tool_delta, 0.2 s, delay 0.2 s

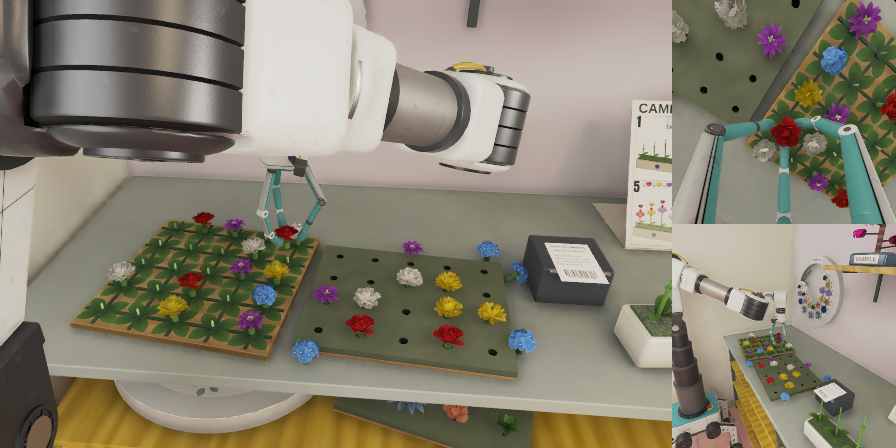R -84 525 827, 0 100 0, -99 0 12, 34, tips 0 -23 199, 20 12 200, -20 12 199. Base. Camera 604, 0 52 86, 100 -1 0

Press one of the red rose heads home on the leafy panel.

R500500526500500500499t500500500i500499500m500500500 B500500500
